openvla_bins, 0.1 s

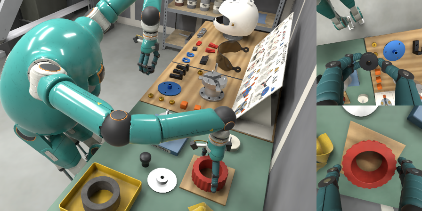R 177 218 928, -4 77 64, -1 -64 77, 126, tips 0 -76 145, 12 74 147, -12 74 147. L -38 -161 1187, -4 77 64, 59 -50 64, 34, tips 0 26 145, 12 -25 146, -12 -25 146. Base. Camera 800, 4 -78 -63

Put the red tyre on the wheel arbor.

128 128 128 128 128 128 255 128 132 128 128 125 128 128 125 128 128 128 128 128 128 128 40 128 128 128 128 128 128 128 128 128 128 128 128
